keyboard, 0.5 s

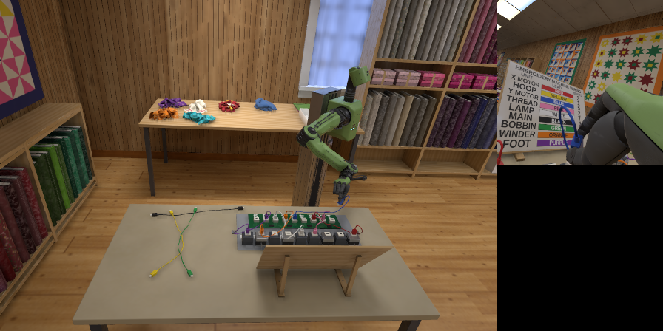R 485 794 1171, -21 68 -70, -55 -68 -49, 5, tips 17 33 124, 15 61 125, 7 45 63, -10 43 56. Base. Camera 1801, 3 47 88, 100 -6 0

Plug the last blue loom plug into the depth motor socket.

> a70 r51 s97 k6 e11 l15 x5
